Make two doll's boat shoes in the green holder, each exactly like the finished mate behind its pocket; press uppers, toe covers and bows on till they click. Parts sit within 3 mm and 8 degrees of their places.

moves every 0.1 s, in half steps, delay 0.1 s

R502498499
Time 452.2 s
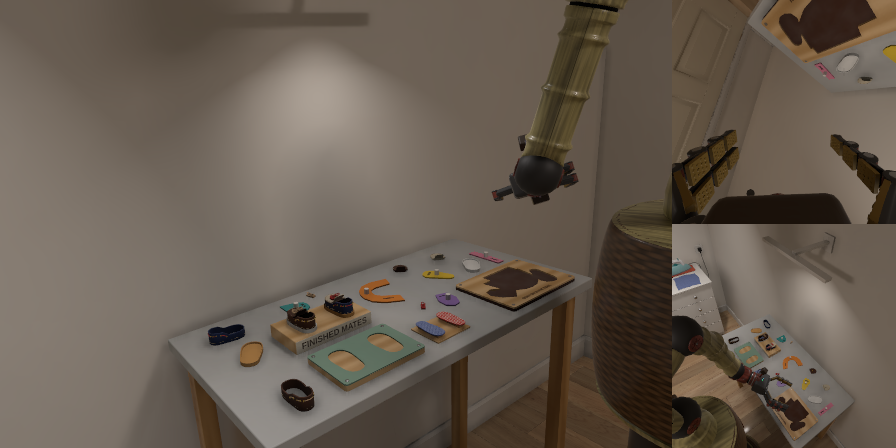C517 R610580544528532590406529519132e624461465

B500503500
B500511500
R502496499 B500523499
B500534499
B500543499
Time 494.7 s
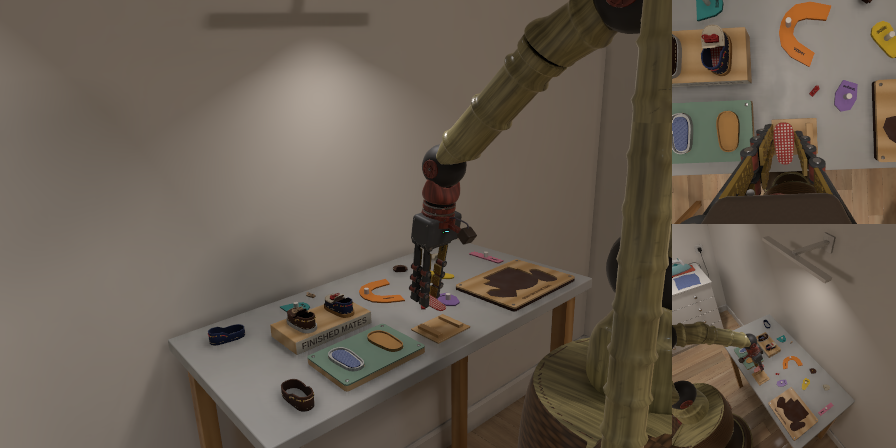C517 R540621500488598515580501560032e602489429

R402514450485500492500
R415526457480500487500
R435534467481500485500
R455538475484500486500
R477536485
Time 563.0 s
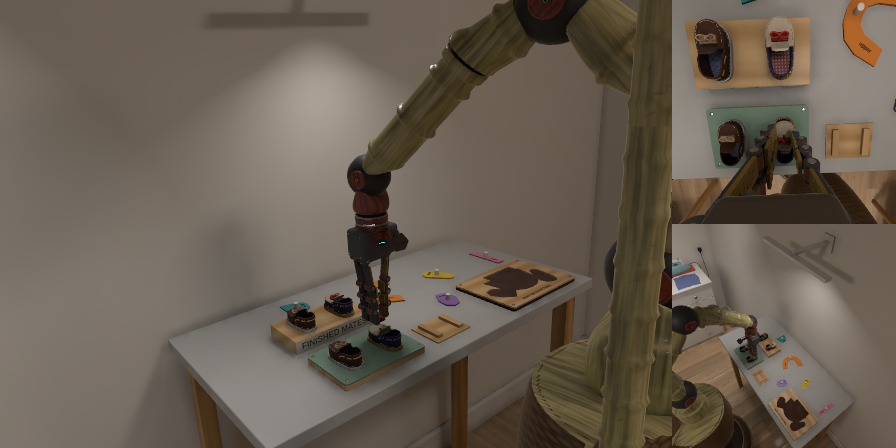C517 R515626489501600500580499560022e580490441

hold
R502498499498500501500
hold
hold
R503500501
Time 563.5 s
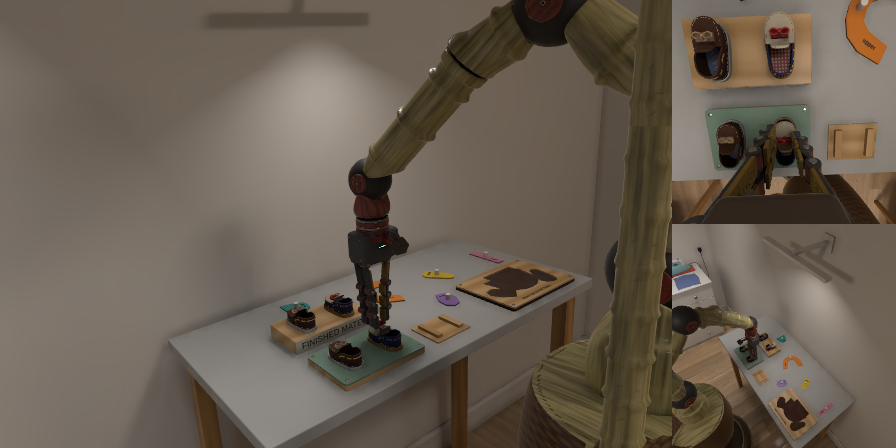C517 R515627489500600500580500559025e580491441

R503504501
R503508501502502499500
R503510501
R504508500
R504504498
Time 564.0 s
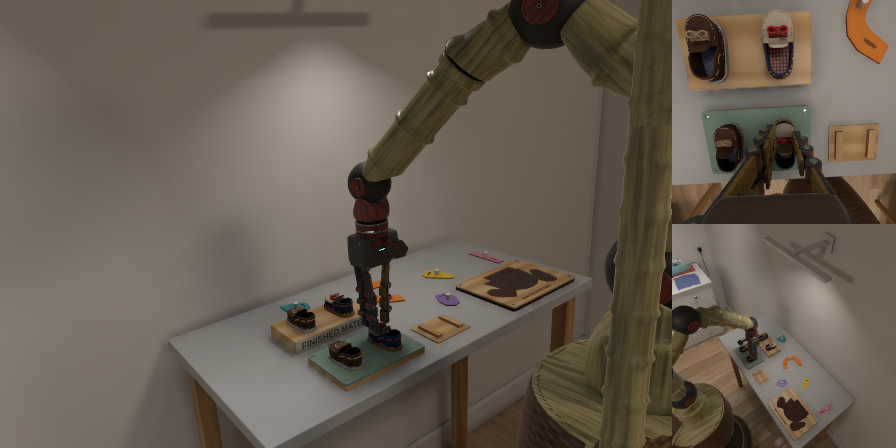C517 R515629489500600500581499559025e579491442

hold
hold
R503498501500500500510
R503498501500500500509
hold
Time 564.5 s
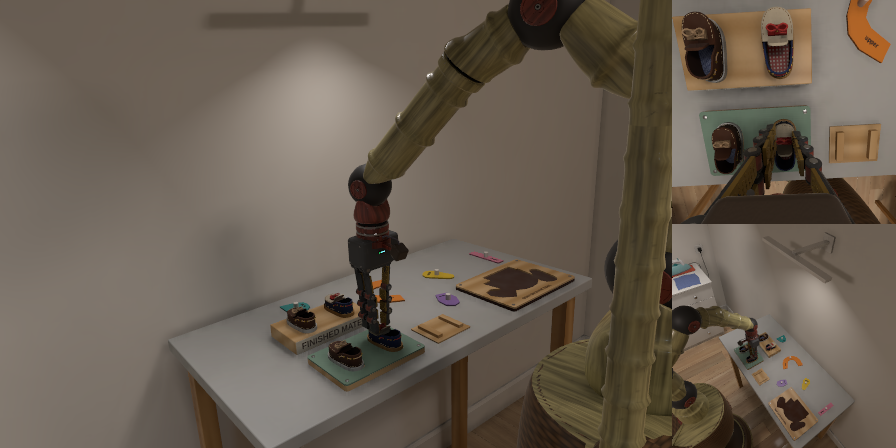C517 R515629489500600501581499559025e579492442

hold
hold
hold
hold
hold
R502492499
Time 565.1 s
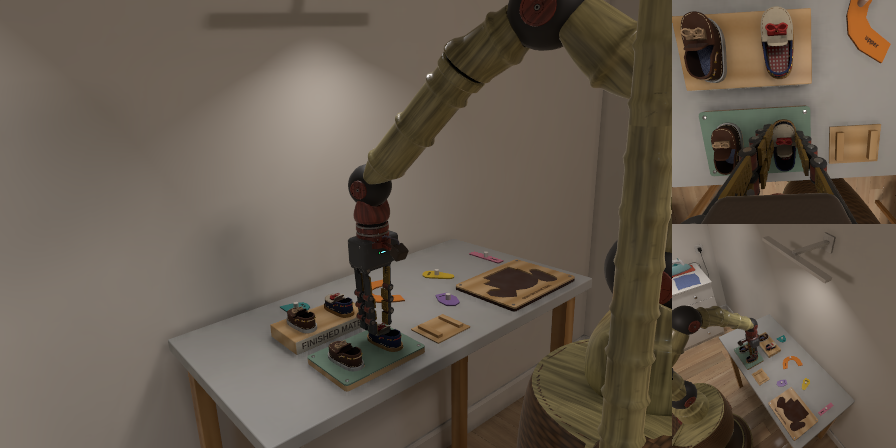C517 R515630489500600501581499559035e579492442

R502484499
R502482499
R500484500
R501492502498500501500
R501494502
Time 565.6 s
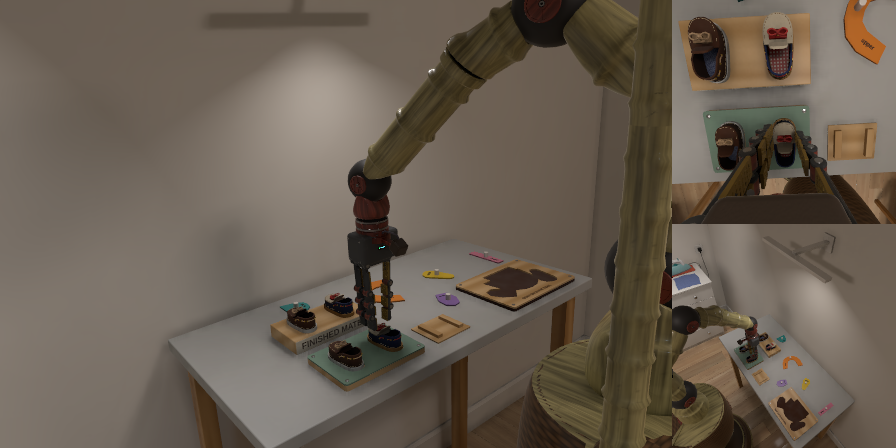C517 R515627489500600501581499559035e580491441

hold
hold
R504498498500500500478
hold
hold
hold
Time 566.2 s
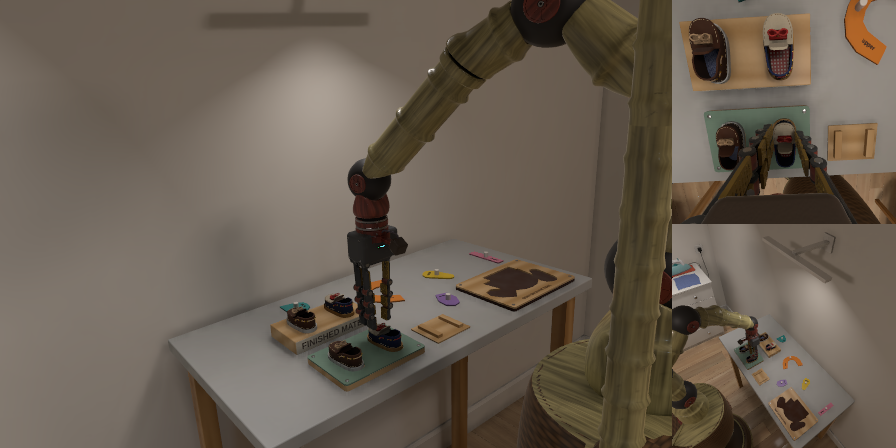C517 R515627489500600500581500559033e580491442

R502496499
hold
hold
hold
R503500501
R503504501
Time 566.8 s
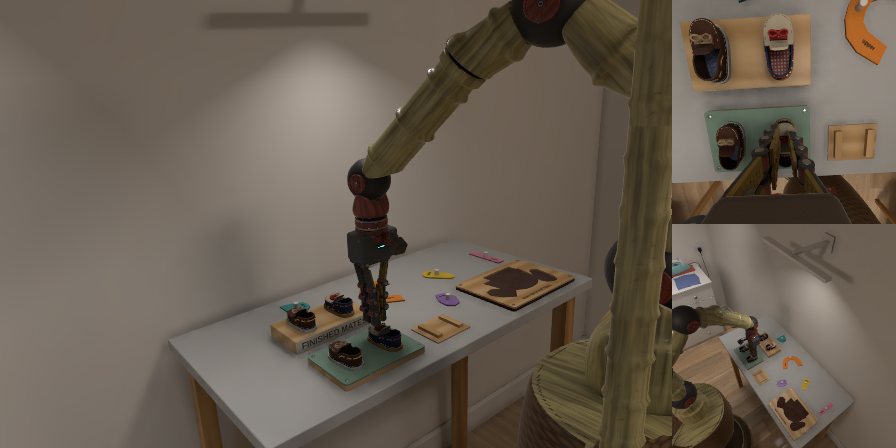C517 R515627489500600500581500559013e580491442

R502508499
R502510499
R504512498
R504518498
R504524498
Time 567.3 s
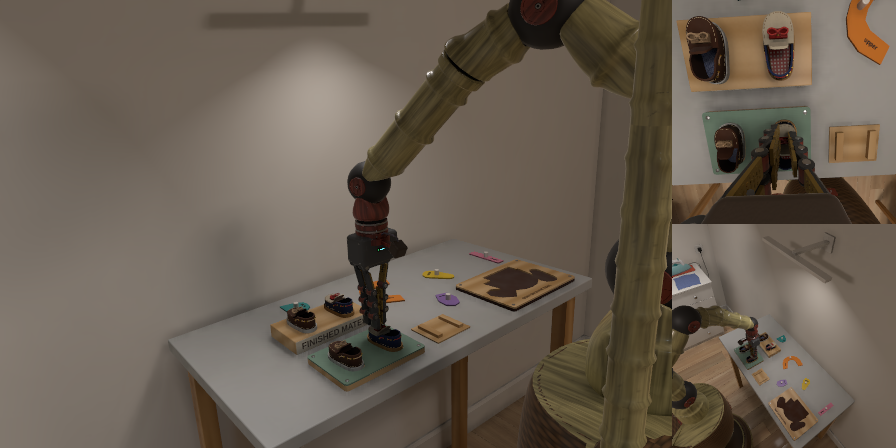C517 R514628490500600500581500559013e579491442

R504526498
R504528498
hold
hold
R504510498
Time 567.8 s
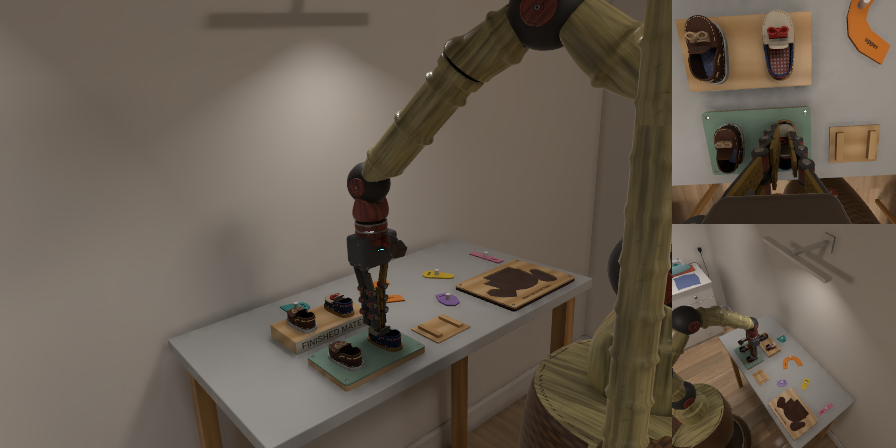C517 R514629490500600500581500559013e578492443

R504488498501500502540
R505450491505500506540
R505412478508500512540
R509406449511500517540
R509430427512500521540
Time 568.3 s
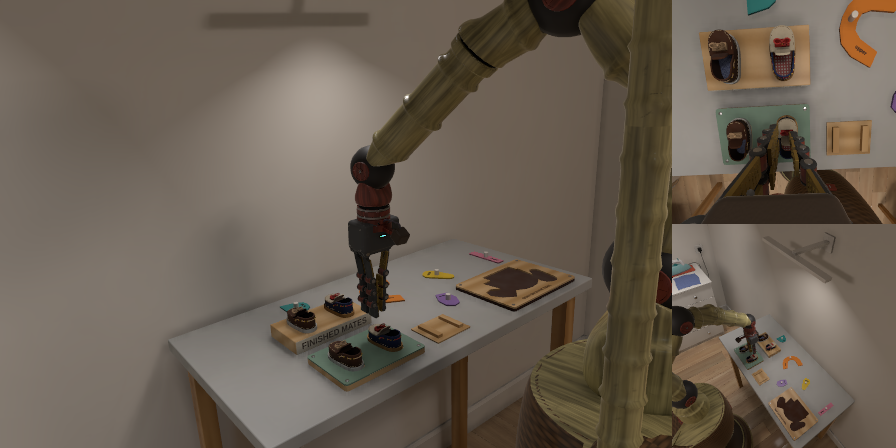C517 R514618487496600503581502559020e585488437

R508466420514498529540
R506488426518498536540
R508502443513500527540
R505504460504500513540
R500504482499500503540
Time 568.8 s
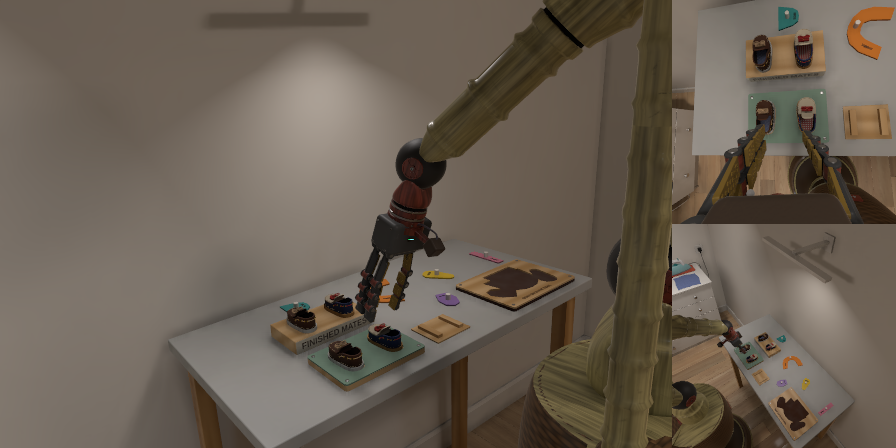C517 R516612469473595516579513560063e608484420

R500502496498500501540
R502498499500500500534
hold
hold
hold
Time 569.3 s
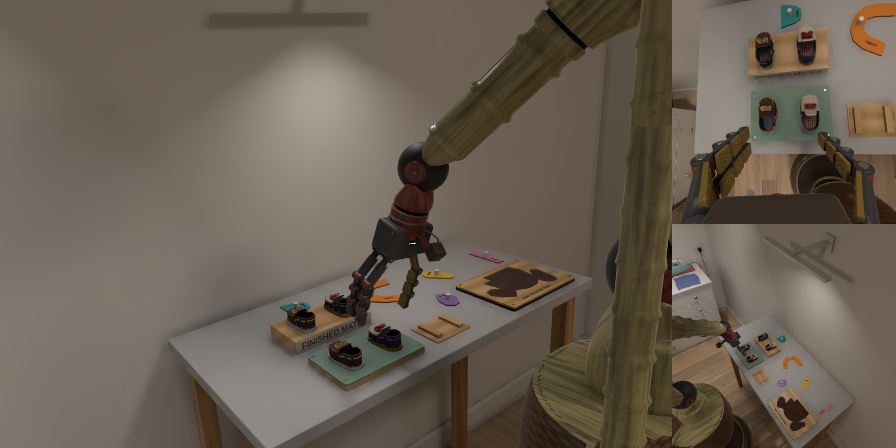C517 R516613468472595515579513560107e609484419

hold
hold
hold
hold
hold
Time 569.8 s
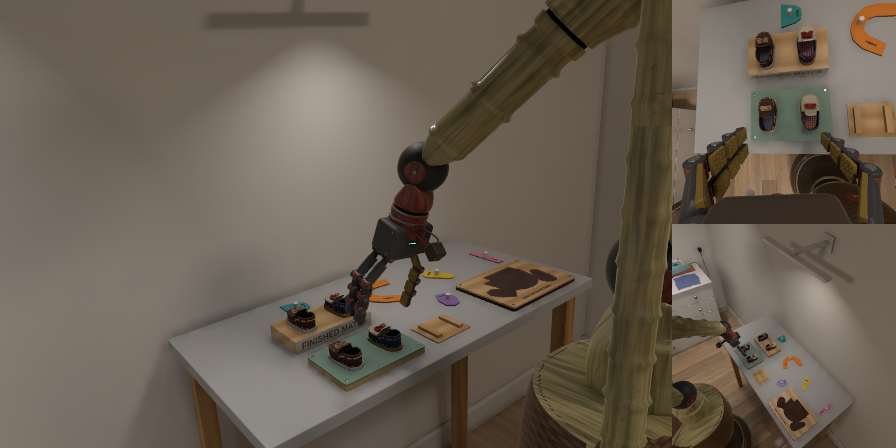C517 R516613468472595515579513560111e609484419

hold
hold
hold
hold
hold
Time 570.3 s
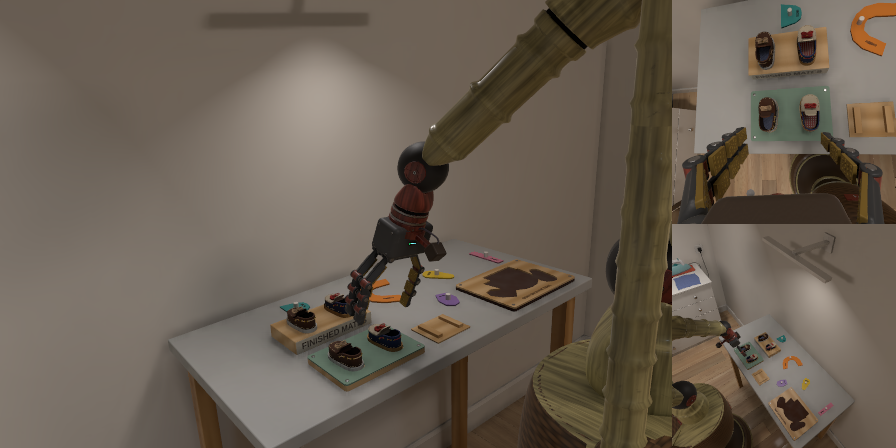C517 R516613468472595515579513560111e609484419

done
